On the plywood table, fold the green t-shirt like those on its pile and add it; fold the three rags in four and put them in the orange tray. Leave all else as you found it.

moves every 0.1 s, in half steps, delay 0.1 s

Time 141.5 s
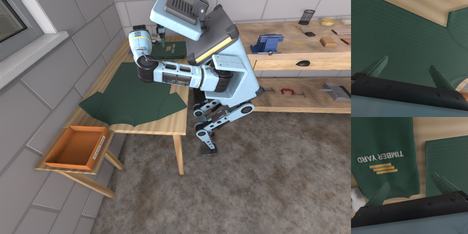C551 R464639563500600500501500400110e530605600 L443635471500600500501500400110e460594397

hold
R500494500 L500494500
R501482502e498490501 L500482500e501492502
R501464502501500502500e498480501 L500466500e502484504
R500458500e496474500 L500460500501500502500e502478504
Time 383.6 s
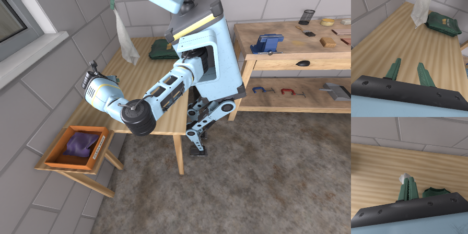C551 R398561516457590505480485597001e475542562 L401621420495558582600500506045e462593324

hold
hold
hold
hold
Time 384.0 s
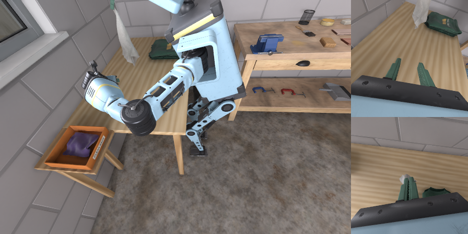C551 R398561516457590505480485597001e475542562 L401621420495558582600500506045e462593324

hold
hold
hold
hold
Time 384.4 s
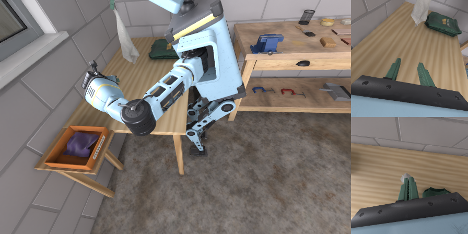C551 R398561516457590505480485597001e475542562 L401621420495558582600500506045e462593324

hold
hold
hold
hold
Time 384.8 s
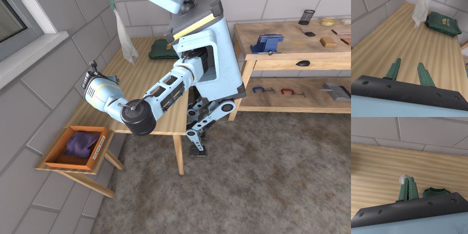C551 R398561516457590505480485597001e475542562 L401621420495558582600500506045e462593324

hold
hold
hold
hold
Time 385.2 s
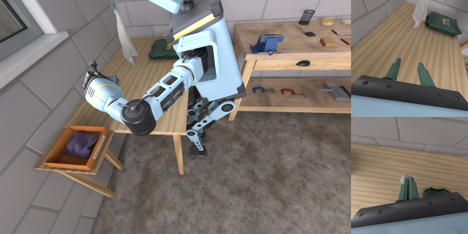C551 R398561516457590505480485597001e475542562 L401621420495558582600500506045e462593324

hold
hold
hold
hold
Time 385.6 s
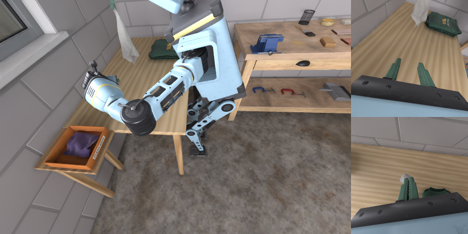C551 R398561516457590505480485597001e475542562 L401621420495558582600500506045e462593324

hold
hold
hold
hold
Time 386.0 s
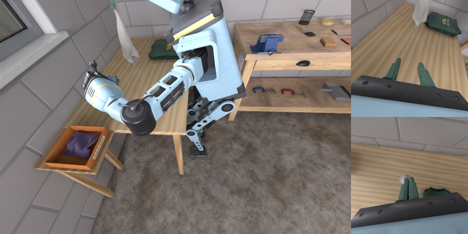C551 R398561516457590505480485597001e475542562 L401621420495558582600500506045e462593324

hold
hold
hold
hold
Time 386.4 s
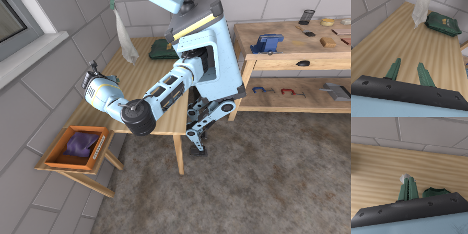C551 R398561516457590505480485597001e475542562 L401621420495558582600500506045e462593324

hold
hold
hold
hold
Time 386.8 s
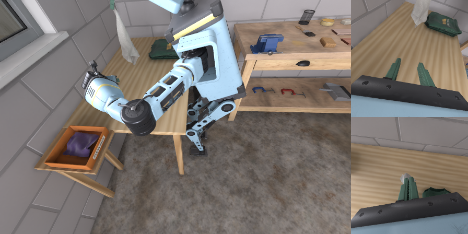C551 R398561516457590505480485597001e475542562 L401621420495558582600500506045e462593324

hold
hold
hold
hold
